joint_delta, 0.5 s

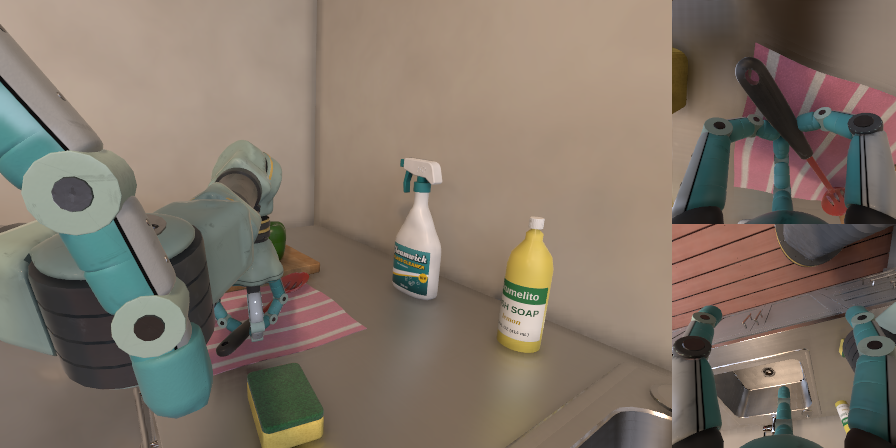R joints 121 8 -86 78 -108 130 118, 452 17 248, 0 0 -100, 0 100 0, 142, tips 0 -82 147, 71 41 147, -71 41 147. L joints 87 -11 80 117 45 124 31, 365 447 16, 1 0 -100, -100 -1 -1, 14, tips 0 23 132, 8 -8 129, -8 -8 129. Torso joints 304. Camera 582 -19 308, -19 95 -23, 98 20 3

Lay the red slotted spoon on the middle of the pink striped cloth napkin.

R500500500501500500501500 L481499504505519500498486t500476480i501517495m503517492
